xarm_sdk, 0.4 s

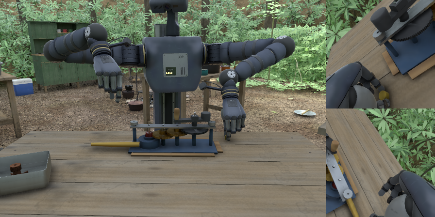R 518 -293 182, 0 0 -100, 95 33 0, 23, tips 15 20 124, 15 74 125, 6 44 74, -10 40 66, -22 39 60. L 518 105 16, 0 0 -100, -98 21 0, 6, tips 15 -32 125, 15 -62 126, 6 -44 74, -10 -40 66, -21 -39 60. Base. Camera 1305 -274 360, -95 17 -27, 18 98 -1
right.set_servo_cartesian([518.3, -293.4, 182.0, -180.0, -0.1, 109.0])
right.set_gripper_position(207)
right.move_thumb(14.7, 20.2, 124.2)
right.move_index(15.3, 73.6, 124.9)
right.move_middle(6.3, 43.6, 74.3)
right.move_ring(-9.8, 40.4, 66.1)
right.move_little(-21.7, 38.7, 59.6)
left.set_servo_cartesian([517.6, 104.6, 15.8, -179.8, 0.1, -102.2])
left.set_gripper_position(53)
left.move_thumb(14.9, -32.1, 125.1)
left.move_index(15.1, -62.4, 126.4)
left.move_middle(6.0, -43.8, 74.5)
left.move_ring(-9.6, -40.3, 66.2)
left.move_little(-21.1, -39.4, 59.6)
base.move(0.0, 0.0, 0.0)

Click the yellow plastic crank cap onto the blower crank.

right.set_servo_cartesian([518.5, -293.3, 181.9, -179.9, -0.1, 109.0])
right.set_gripper_position(209)
right.move_thumb(14.8, 20.0, 124.3)
right.move_middle(6.0, 43.4, 74.4)
right.move_ring(-9.9, 40.1, 65.5)
right.move_little(-21.5, 38.6, 59.6)
left.set_servo_cartesian([517.7, 104.1, 30.9, -180.2, 0.2, -101.9])
left.set_gripper_position(0)
left.move_thumb(16.6, -48.3, 118.9)
left.move_index(18.3, -46.7, 120.1)
left.move_middle(6.0, -44.0, 70.4)
left.move_ring(-9.6, -40.3, 62.0)
left.move_little(-21.1, -39.4, 56.6)
